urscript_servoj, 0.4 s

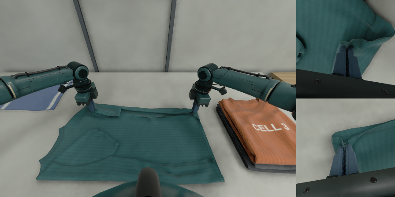R joints 79 36 -90 72 84 -81 -54, 557 -232 865, 0 1 -100, -100 0 0, 3. L joints 83 40 -96 73 87 -79 -57, 555 275 874, 0 2 -100, 100 -1 0, 2. Torso joints 401. Base. Head 0 42. Camera 113 0 1335, 74 0 -67, 0 -100 0
servoj([1.3725, 0.6254, -1.5730, 1.2533, 1.4636, -1.4055, -0.9356]) # right
rq_move(248) # right
servoj([1.4533, 0.7047, -1.6826, 1.2762, 1.5176, -1.3730, -0.9976]) # left
rq_move(250) # left
set_torso([0.401])
set_base([0.000, 0.000, 0.0000])
set_head([-0.0001, 0.7313])

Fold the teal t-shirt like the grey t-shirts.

servoj([1.4016, 0.6408, -1.5558, 1.2794, 1.4753, -1.4473, -0.9299]) # right
rq_move(255) # right
servoj([1.5100, 0.6847, -1.6493, 1.2435, 1.5394, -1.4547, -1.0176]) # left
rq_move(255) # left
set_head([-0.0001, 0.7288])
